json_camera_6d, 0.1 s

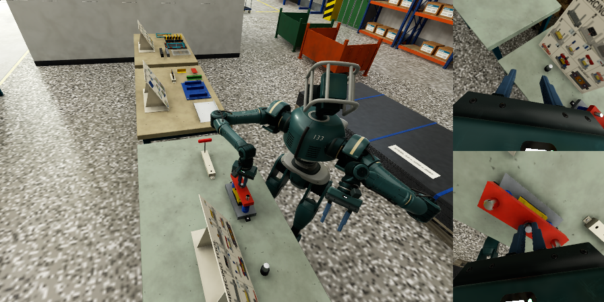R 78 162 1186, -6 76 64, -91 -30 27, 15. L 376 260 853, -41 91 4, -84 -39 38, 50. Base. Camera 1024, 6 -76 -65
{"right": {"position": [0.078, 0.162, 1.186], "rotation": [-0.400, 0.573, -0.716, -0.914, -0.303, 0.269], "gripper": 0.015}, "left": {"position": [0.376, 0.260, 0.853], "rotation": [-0.363, -0.122, -0.924, -0.837, -0.393, 0.381], "gripper": 0.050}, "base": [0.000, 0.000, 0.000]}

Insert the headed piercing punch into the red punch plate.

{"right": {"position": [0.079, 0.162, 1.186], "rotation": [-0.400, 0.579, -0.710, -0.914, -0.304, 0.268], "gripper": 0.026}, "left": {"position": [0.365, 0.268, 0.857], "rotation": [-0.388, -0.091, -0.917, -0.832, -0.393, 0.391], "gripper": 0.047}, "base": [0.000, 0.000, 0.000]}
